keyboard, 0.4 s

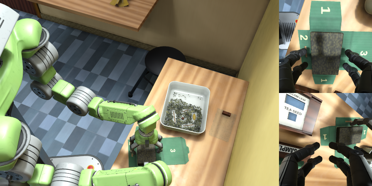R 41 1028 372, -2 94 34, -5 -34 94, 20, tips 18 -20 146, 18 16 146, -18 16 146, -18 -16 145. L 23 1080 517, 0 100 0, 100 0 5, 88, tips 18 53 147, 18 -51 147, -18 -52 147, -18 52 147. Base. Camera 1907, 0 80 60, 100 0 0

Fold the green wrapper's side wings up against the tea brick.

R> z5 L> r4 z2
